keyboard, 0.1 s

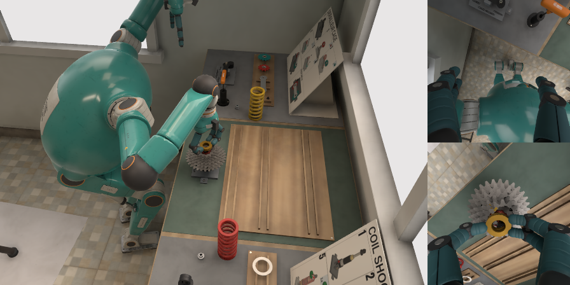R -26 859 860, 0 100 -1, 65 1 76, 31, tips 0 -26 129, 12 22 131, -12 22 130. L -138 707 1327, 0 100 0, 22 0 -98, 126, tips 0 75 145, 12 -74 147, -12 -74 147. Base. Camera 958, 0 70 72, 100 0 0

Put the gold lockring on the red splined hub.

R> a1 f3 w1 j1 x15
